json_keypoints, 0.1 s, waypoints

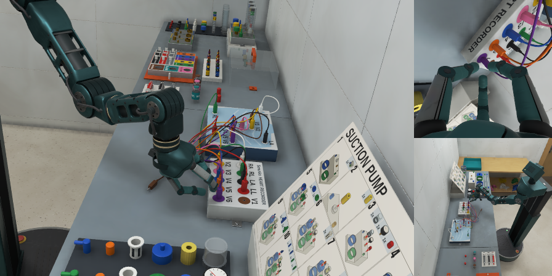R 490 -429 87, 70 1 -72, 72 6 70, 20, tips 0 -17 152, 17 10 152, -16 9 152. Base. Camera 242 -1289 705, 23 85 -48, 97 -22 9
{"arm": {"points": [406.3, -430.9, 173.6, 475.4, -430.6, 73.4, 504.3, -428.2, 101.5], "thumb": [0.0, -17.4, 152.1], "index": [16.6, 9.6, 152.4], "middle": [-16.4, 9.5, 152.3]}, "base": [0.0, 0.0, 0.000]}

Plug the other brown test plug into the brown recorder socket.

{"arm": {"points": [381.1, -383.9, 175.1, 456.7, -417.1, 85.7, 481.6, -421.6, 117.8], "thumb": [0.0, -18.9, 152.4], "index": [16.7, 9.9, 151.5], "middle": [-15.9, 9.5, 151.6]}}
